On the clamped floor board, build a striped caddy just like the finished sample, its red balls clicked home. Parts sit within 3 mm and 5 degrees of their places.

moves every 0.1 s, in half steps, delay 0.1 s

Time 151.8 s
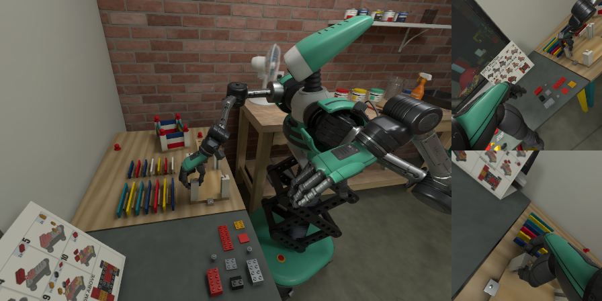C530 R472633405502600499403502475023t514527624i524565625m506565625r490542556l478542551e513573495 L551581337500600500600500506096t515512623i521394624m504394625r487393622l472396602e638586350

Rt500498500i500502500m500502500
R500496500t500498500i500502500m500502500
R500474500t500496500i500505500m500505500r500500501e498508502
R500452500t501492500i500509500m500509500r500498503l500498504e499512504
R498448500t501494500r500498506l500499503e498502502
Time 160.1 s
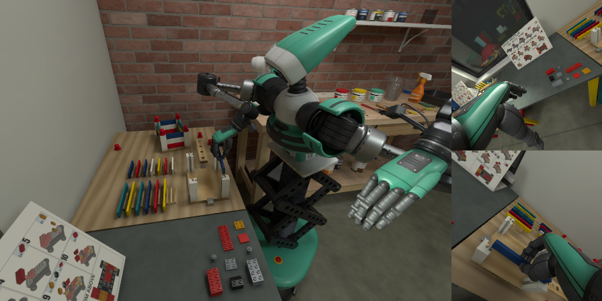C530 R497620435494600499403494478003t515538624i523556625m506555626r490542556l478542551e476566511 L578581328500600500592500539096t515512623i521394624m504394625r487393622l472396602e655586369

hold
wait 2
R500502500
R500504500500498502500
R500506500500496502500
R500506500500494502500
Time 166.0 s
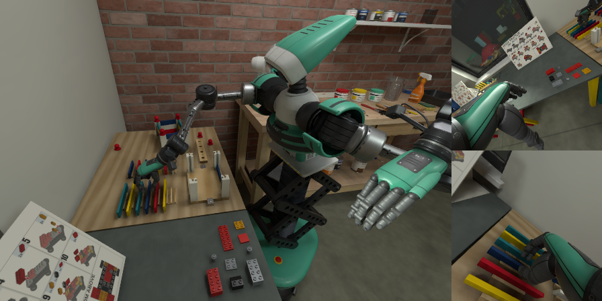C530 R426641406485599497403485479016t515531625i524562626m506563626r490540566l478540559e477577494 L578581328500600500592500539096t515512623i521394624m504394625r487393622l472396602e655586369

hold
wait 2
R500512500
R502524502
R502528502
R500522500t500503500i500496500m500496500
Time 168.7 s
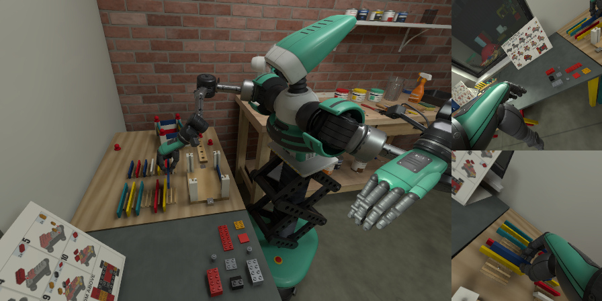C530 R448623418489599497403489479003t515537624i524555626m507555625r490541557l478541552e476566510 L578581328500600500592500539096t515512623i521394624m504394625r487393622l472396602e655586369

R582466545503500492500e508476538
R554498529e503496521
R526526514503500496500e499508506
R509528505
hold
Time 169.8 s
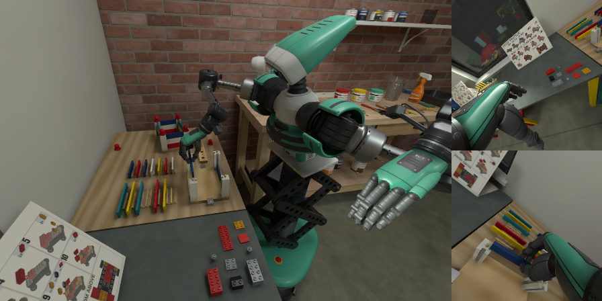C530 R466620428494600499403494478003t515537624i524555626m507555625r490543556l478542551e478563518 L578581328500600500592500539096t515512623i521394624m504394625r487393622l472396602e655586369

R502506502500504500500
R502510502500506502500
R502510500
R502510500
R500508500
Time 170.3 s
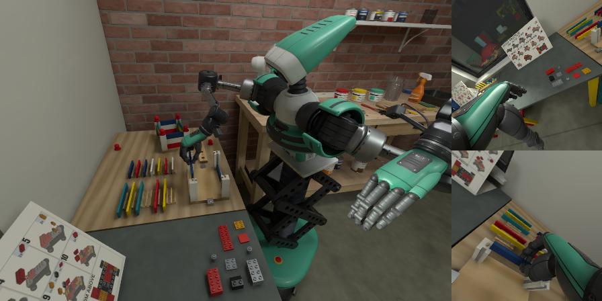C530 R466622428493600499402493480003t515537624i524555626m507555625r490543556l478542551e477564517 L578581328500600500592500539096t515512623i521394624m504394625r487393622l472396602e655586369

R500508500
R500508500
R500506500
hold
hold
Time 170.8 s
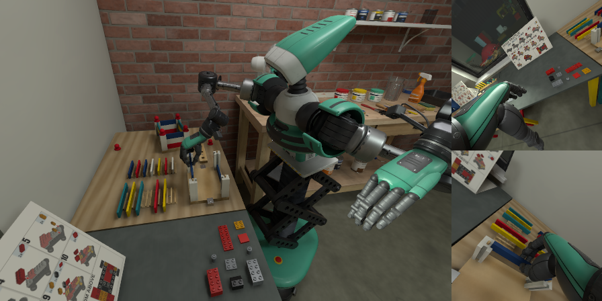C530 R466624428493600499402493480003t515537624i524555626m507555626r490543556l478542551e477565517 L578581328500600500592500539096t515512623i521394624m504394625r487393622l472396602e655586369

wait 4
Rt503518494i498491496
hold
hold
R500524502
R500550502500500498500
R502562502
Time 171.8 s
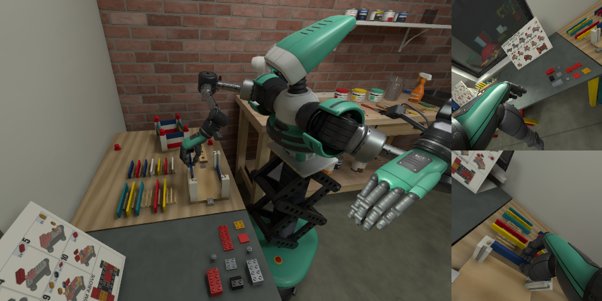C530 R466626428493600499402493480002t516537625i524555625m507555626r490543556l478542551e477566517 L578581328500600500592500539096t515512623i521394624m504394625r487393622l472396602e655586369

R502564502e499524492
R502558500e499520492
R500546500500500498500e499518494
R500536502
R500522500
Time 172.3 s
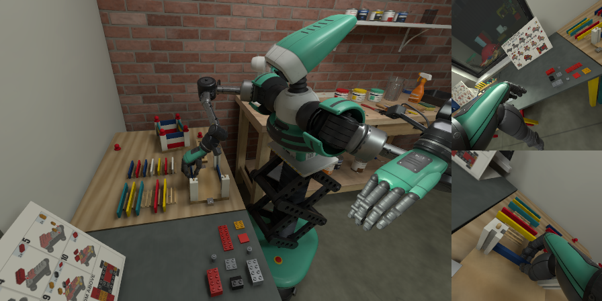C530 R466642428495600500402495480002t516537625i524555625m507555626r490543556l478542551e476573515 L578581328500600500592500539096t515512623i521394624m504394625r487393622l472396602e655586369

R502512500
hold
hold
hold
Rt501509497i499495498m499495498
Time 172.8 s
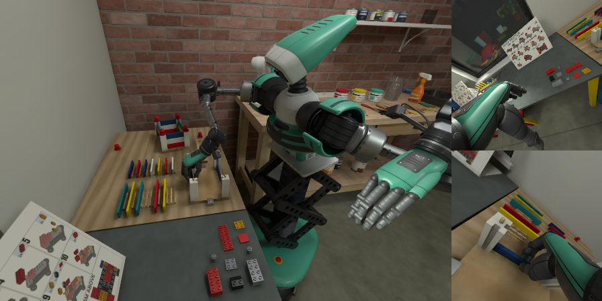C530 R466645428495600499402495480002t516538625i524555625m507556626r490543556l478542551e476574514 L578581328500600500592500539096t515512623i521394624m504394625r487393622l472396602e655586369

R500498500t500499500i500499500m500499500
Ri500501500m500501500
Rt500499500i500502500m500502500
Rt500499500i500502500m500502500
R500496502t500497500i500503500m500503500
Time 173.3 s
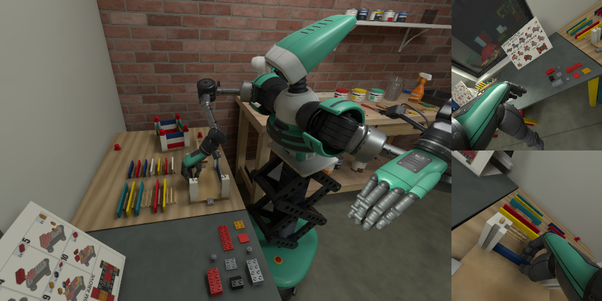C530 R466645428495600500402495480007t515535625i525558626m507558626r490543556l478542551e476574514 L578581328500600500592500539096t515512623i521394624m504394625r487393622l472396602e655586369

R498476502t500495500i499505500m500506500r500500503l500499501
R490456502m500504499r500499504l501498505
R458456508498500502500t500498500r500498507l500499504
R426468519497500506500l500499503e505480531
R413486541499498506500m499500500r500500504l500500502e511486550
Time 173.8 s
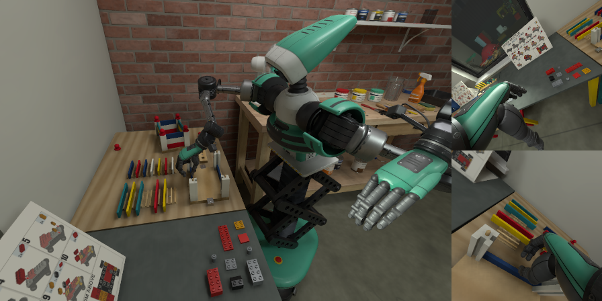C530 R457636430493600498402493481016t515531625i524562626m507563625r490541562l478540555e477570519 L578581328500600500592500539096t515512623i521394624m504394625r487393622l472396602e655586369

R413498564499498506500r500500502e516498565
R421502581497498508500r500500502l500500502e524502579
R430506588499498508500e530504583
R438504586499498508500r500500502l500500502e532504572
R446506575499498508500e531506561
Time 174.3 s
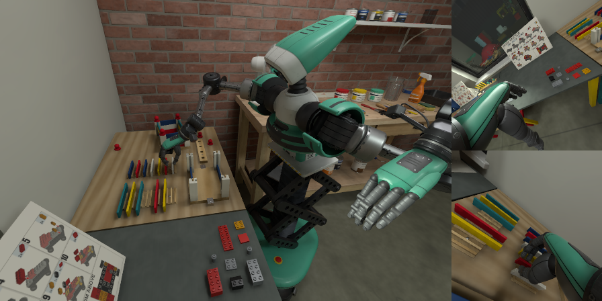C530 R438637449488599497403488479016t515531625i524563626m506563625r490541565l478540558e482570535 L578581328500600500592500539096t515512623i521394624m504394625r487393622l472396602e655586369

R464516551e521508538
R482526528
R493520509
Rl501499501
hold
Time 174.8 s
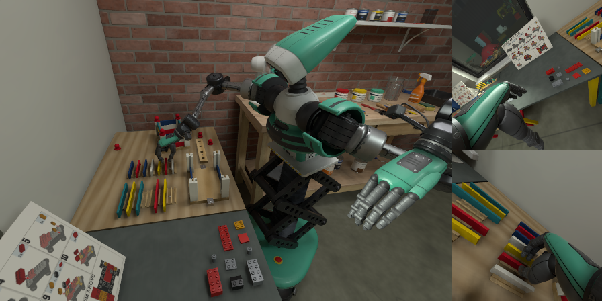C530 R431641458486599497404485478016t515531625i524563626m506563625r490541566l478540559e486572544 L578581328500600500592500539096t515512623i521394624m504394625r487393622l472396602e655586369

hold
hold
R500500500
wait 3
R500512500
R498526500498502502500
R498528500
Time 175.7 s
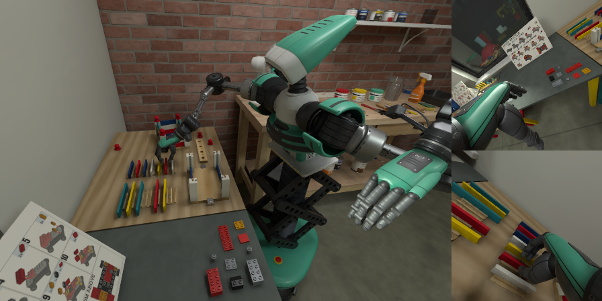C530 R430644458485599496404484479016t515531625i524563626m506563625r490541566l479539560e486574543 L578581328500600500592500539096t515512623i521394624m504394625r487393622l472396602e655586369

R500524502t500504500i500496500m500497500
R502516500t500506500i500494500m500495500
R502510500t500506500i500494500
Rt500506500i500493500m500495500
Rt500506500i500493500m500495500
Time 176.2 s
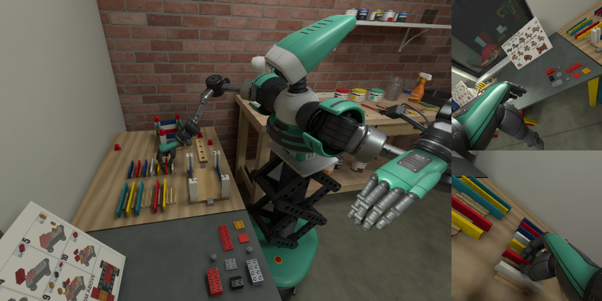C530 R430648458485599496403484479006t515536625i524557626m506558625r490541566l479539560e486575543 L578581328500600500592500539096t515512623i521394624m504394625r487393622l472396602e655586369

Rt500501499i500498499m500495500
Rt500508497i499495497m500498498r500500499l500500499
Rt501515494i498493496m500496497r500500497l500500498
Rt502522492i498491496m500494496l501500497
Rt502520493r500500497
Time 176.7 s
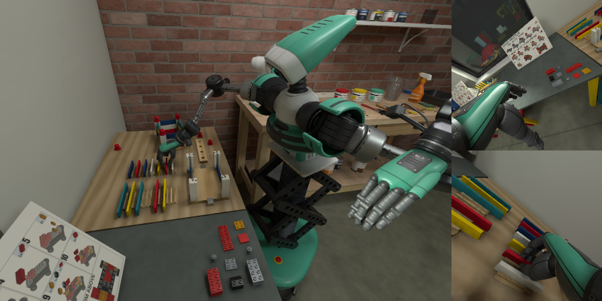C530 R430648458485599496403484479003t515538624i524555626m506556625r490541564l479539558e486575543 L578581328500600500592500539096t515512623i521394624m504394625r487393622l472396602e655586369

Rt502519493i497490496r500500497l501501497
R498494500t502518493r500500497
R496474497r500500497l500500498
R495454493502496500500r500500497l500500498
R490448488502478498500e505474509
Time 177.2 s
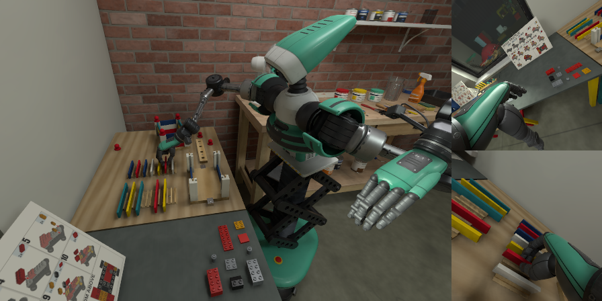C530 R430644457485599496404484479002t515538624i524556626m507556625r490541560l479539555e486575543 L578581328500600500592500539096t515512623i521394624m504394625r487393622l472396602e655586369

R484452483503458496500r500501497l500501498e508472513
R481454481503446496500e508476511
R477456476502442498500e502476500
R477456476502442498500r499501498l500501499
R479458477504440499500
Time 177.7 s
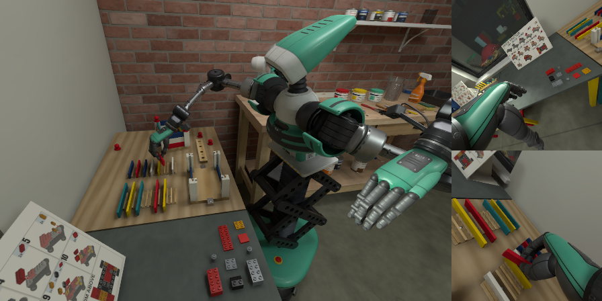C530 R425631451490599494425488435002t515538624i524556626m507556625r490542557l479541552e487567544 L578581328500600500592500539096t515512623i521394624m504394625r487393622l472396602e655586369

R485458479502440498500
R498460484502442498500
R528458486502444498500
R560454493502446498500
R587460503502452498500
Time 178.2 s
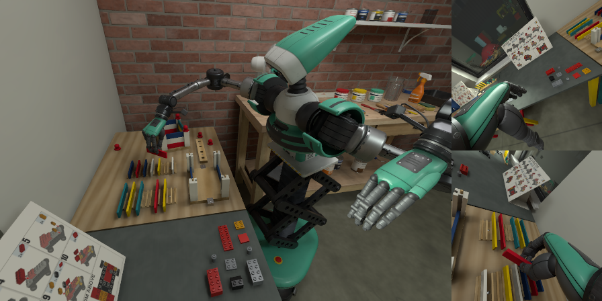C530 R428620447494600493464491407002t515538624i524556626m507556625r490542556l478541551e485566542 L578581328500600500592500539096t515512623i521394624m504394625r487393622l472396602e655586369

R605466512503460496500
R615472516503464496500e530498543
R617472518503464496500e529494537
R615474517503462496500e527496533
R613480517503464496500t503518493m499492496r500501500l500501499
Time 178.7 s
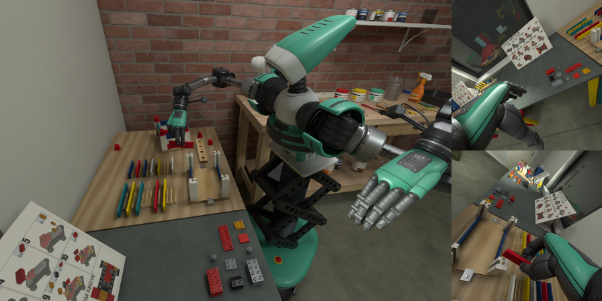C530 R457612451498600494500494400002t515538624i524556626m507556625r490542556l478541551e492566552 L578581328500600500592500539096t515512623i521394624m504394625r487393622l472396602e655586369

R599508515505468497500
R577538512505474497500
R543548507502486498500
R518544503
R506526501
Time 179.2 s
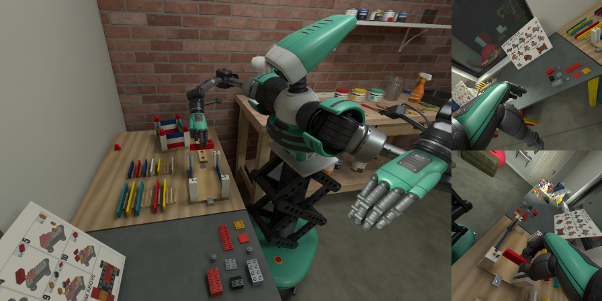C530 R477618454500600496522496403002t515538624i524556626m506556625r490543556l478542551e497568557 L578581328500600500592500539096t515512623i521394624m504394625r487393622l472396602e655586369

R502508500500500498500
hold
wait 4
R500502502
R499504504
R501506504
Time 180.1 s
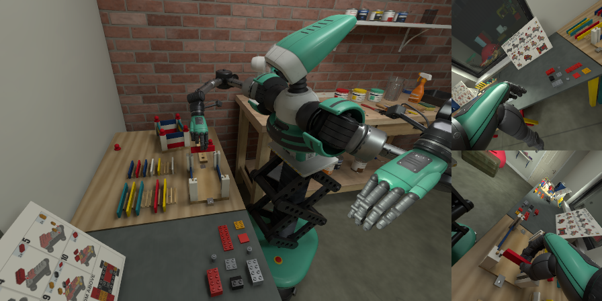C530 R477620454501600496522496403002t515538624i524556626m506556625r490543556l478542551e497569557 L578581328500600500592500539096t515512623i521394624m504394625r487393622l472396602e655586369

R501508504
R502508502
R502508500
R502508500
R500508500
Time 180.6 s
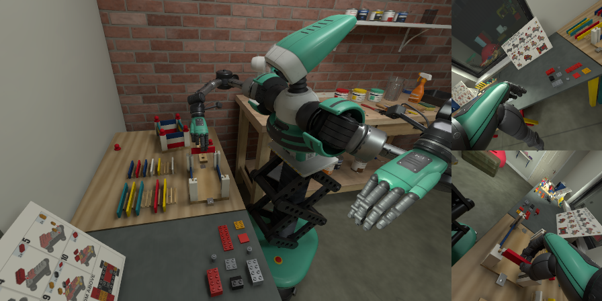C530 R477622455501600496522496403002t515538624i524556626m506556625r490543556l478542551e498570558 L578581328500600500592500539096t515512623i521394624m504394625r487393622l472396602e655586369

R500508500
R500508500i499490497
R500506500
hold
hold
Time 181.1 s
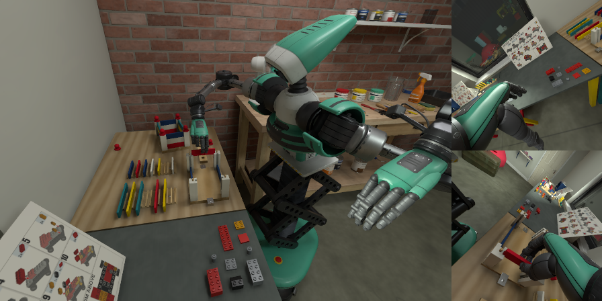C530 R477624455501600496522496403002t516538624i525556626m506556625r490543556l478542551e497571558 L578581328500600500592500539096t515512623i521394624m504394625r487393622l472396602e655586369

R500500500
hold
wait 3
R500524502498500500500
R500548502498500498500
R500562500499500496500e491510491
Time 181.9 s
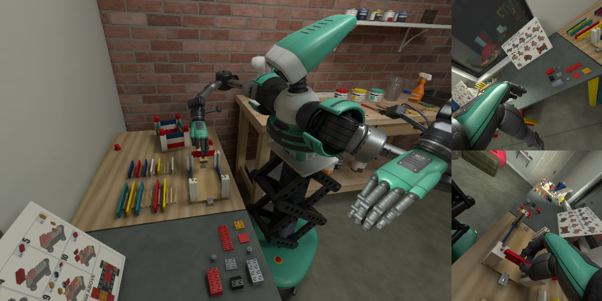C530 R477628455501600495522495403002t516538624i525555626m506556625r490543556l478542551e497571558 L578581328500600500592500539096t515512623i521394624m504394625r487393622l472396602e655586369

R500566500e493508495
R502558502498500498500
R502546502
R500534500
R502524500
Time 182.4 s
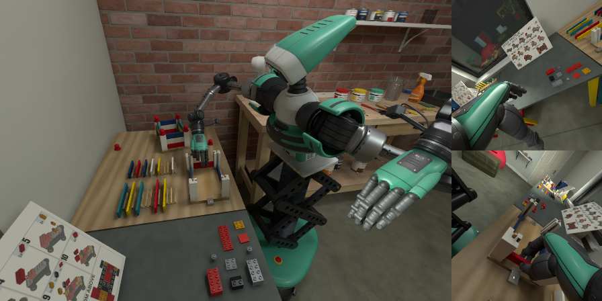C530 R477643455504600494522493403002t516538624i525556626m506556625r490543556l478542551e496575556 L578581328500600500592500539096t515512623i521394624m504394625r487393622l472396602e655586369

R502512502
hold
hold
hold
Rt502509497i498495498m500496498
R500498500t500499500i500499500m500499500
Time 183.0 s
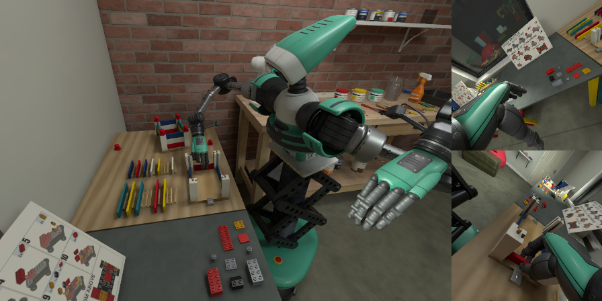C530 R477645455504600494522493403002t516538624i525556626m506556625r490543556l478542551e495575556 L578581328500600500592500539096t515512623i521394624m504394625r487393622l472396602e655586369

Ri500501500m500501500
Rt500499500i500502500m500502500
Rt500499500i500502500m500502500
R500494500t500498500i500503500m500503500
R500474500t500495500i499506499m500505500r500499502l500498503
R500448500i499505499r500498506l500499503
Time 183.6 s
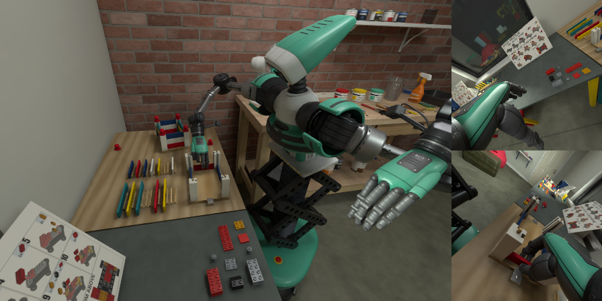C530 R477645455504600494522493403008t515535625i525559627m507559625r490543556l478542551e495575556 L578581328500600500592500539096t515512623i521394624m504394625r487393622l472396602e655586369

R500418500i499503499m500502500r500499505l501498506
R494400499500502498500r500499503l501499503
R468402495500510498500i499499500r500500502e500472500
R439416491500518500500r500500502l500500502e490472488
R411456486500528502500r500500502l500500503e481482479
